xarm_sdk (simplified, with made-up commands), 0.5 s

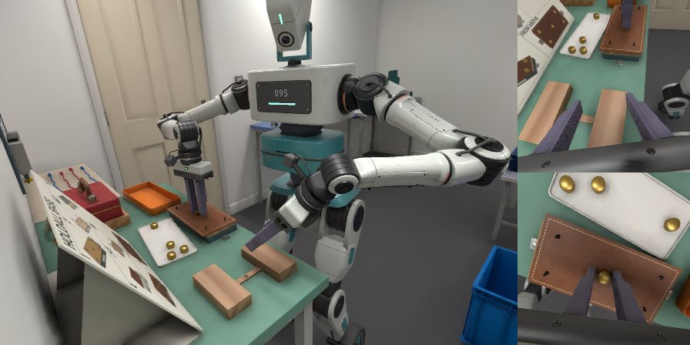R 388 -174 866, 1 0 -100, 8 -100 0, 31. L 433 126 902, 12 -70 -71, -99 -17 0, 76. Base. Camera 874 517 1281, -71 -62 -34, -63 77 -7
right.set_servo_cartesian([387.9, -174.1, 865.7, -179.9, -0.4, 4.3])
right.set_gripper_position(204)
left.set_servo_cartesian([433.4, 126.3, 902.0, -179.9, -45.0, -80.1])
left.set_gripper_position(508)
base.move(0.0, 0.0, 0.0)

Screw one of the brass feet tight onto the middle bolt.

right.set_servo_cartesian([387.9, -174.3, 865.5, -180.1, -0.2, 73.1])
left.set_servo_cartesian([433.2, 126.0, 901.9, -179.9, -45.0, -80.2])
base.move(-0.1, 0.0, 0.0)
